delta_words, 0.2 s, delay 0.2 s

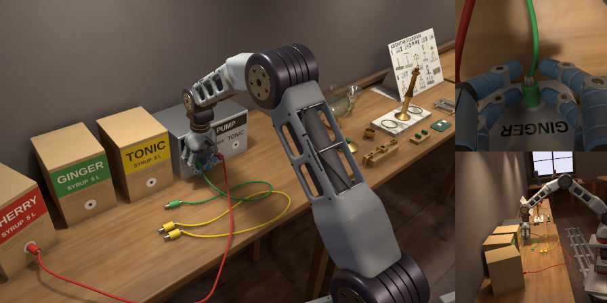R -87 742 951, -3 100 5, -84 0 -55, 16, tips 18 -16 146, 18 16 146, -18 18 146, -18 -19 146. Base. Camera 1682, 0 58 81, 100 0 0

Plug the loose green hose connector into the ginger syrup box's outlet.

R right 2 up 39 near 36 ccw 13 open 17t500492501i500509501m500507500r500494500 B500500500
